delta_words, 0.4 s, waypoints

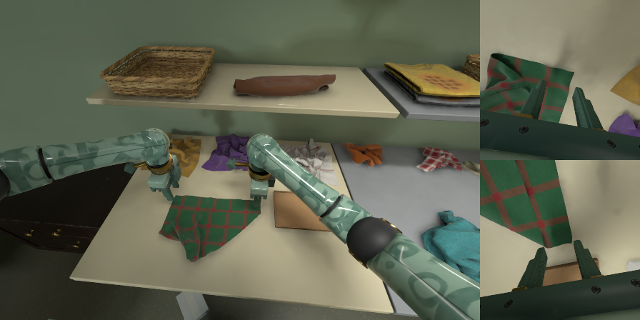R 56 528 344, 0 100 0, 8 0 100, 42. L -225 525 364, 0 100 0, 9 0 100, 42. Base. Head 6 46. Camera 1410, 0 72 70, 100 0 0

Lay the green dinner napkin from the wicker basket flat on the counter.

R right 2 down 48 away 2 L left 5 down 49 away 3 tipaway 0
